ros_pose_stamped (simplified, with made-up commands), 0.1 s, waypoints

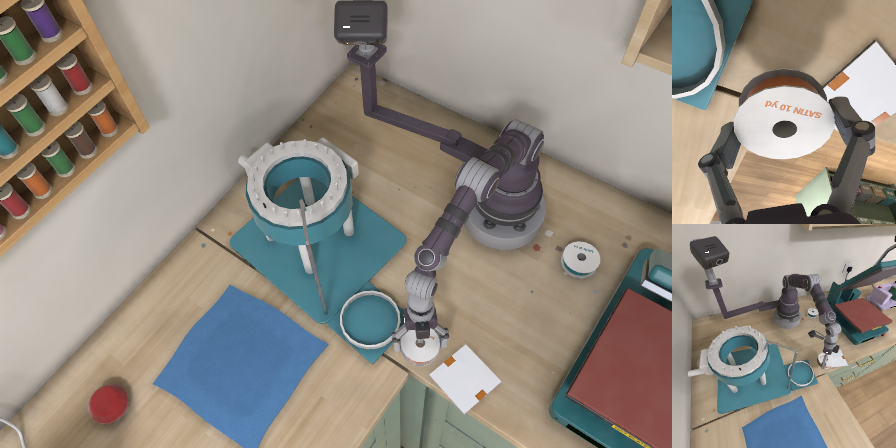R 366 27 66, 13 10 -99, -64 77 -1, 71. Camera 727 229 1176, -37 -37 -85, -60 80 -9
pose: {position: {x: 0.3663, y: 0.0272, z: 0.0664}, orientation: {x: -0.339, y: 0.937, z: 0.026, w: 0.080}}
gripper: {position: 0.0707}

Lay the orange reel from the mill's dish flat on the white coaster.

pose: {position: {x: 0.3601, y: 0.0787, z: 0.0602}, orientation: {x: -0.343, y: 0.936, z: 0.029, w: 0.080}}
gripper: {position: 0.0680}
